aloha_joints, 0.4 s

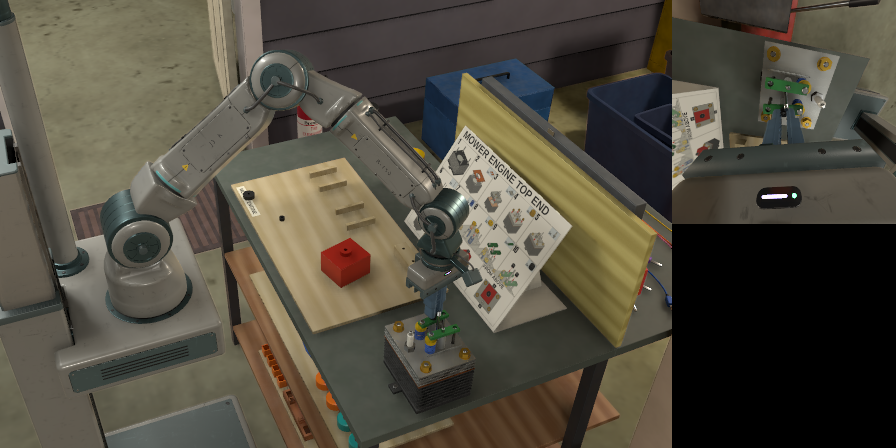R joints 1 43 -39 95 33 54 21, 541 -256 881, 0 0 -100, -96 -28 0, 7. Torso joints 478. Base. Camera -26 -1170 1926, 29 73 -62, 93 -38 0
[0.016, 0.755, -0.689, 1.656, 0.569, 0.939, 0.368, 0.07, 0.478, 0.000, 0.000, 0.000]

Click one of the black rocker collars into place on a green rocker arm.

[0.017, 0.756, -0.688, 1.655, 0.570, 0.939, 0.368, 0.18, 0.478, 0.000, 0.000, 0.000]
